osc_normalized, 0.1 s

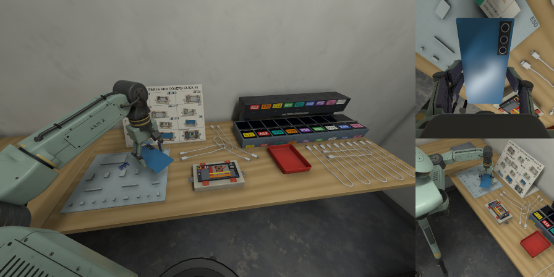R 678 149 113, -1 -1 -100, 71 -71 0, 79. Base. Camera 242 -12 517, 78 -11 -62, -14 -99 0

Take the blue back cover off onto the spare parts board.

[0.031, 0.140, -0.011, 0.000, -0.004, -0.107, -0.17, 0.000, 0.000, 0.000]
